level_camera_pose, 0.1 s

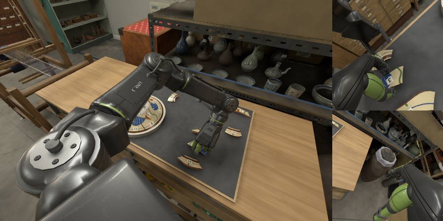R 469 230 -114, 0 100 0, 71 0 70, 96, tips 15 -12 123, 21 106 124, 4 106 125, -13 107 122, -28 104 102. L 145 559 324, -2 100 2, 63 0 77, 34, tips 15 -22 124, 23 -71 125, 6 -72 126, -10 -40 63, -21 -39 57. Base. Head 46 46. Camera 592, 0 72 70, 100 0 0
R617557221500600500571500570096t500500500i500500500m500500500r500500500l500500500 L536640331498600502563500577034t500500500i500500500m500500500r500500500l500500500 B500500500 E500500

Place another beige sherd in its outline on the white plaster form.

L536636331498600502563500577019t501488497i499506499m500507498r500500498l500499498 E499500
